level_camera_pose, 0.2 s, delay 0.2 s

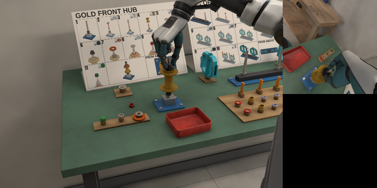R 74 312 732, 1 100 1, -80 1 -59, 7, tips 15 32 124, 16 63 126, 7 45 62, -10 43 56, -22 41 51. Base. Camera 458, -2 50 87, 100 4 0
R518578433501600501420501441007t500500500i500500500m500500500r500500500l500500500 B500500500

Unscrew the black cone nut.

R519578433500600500400500509016t500494500i499507499m500499507r500499505l501498507
